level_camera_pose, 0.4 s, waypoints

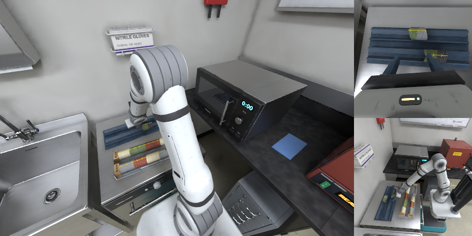R -262 564 557, -35 81 48, 81 0 58, 74. Base. Camera 673, 0 67 74, 100 0 0
R434641389465581548581500558074 B500500500

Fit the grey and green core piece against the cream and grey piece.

R425642397491578562599500514074
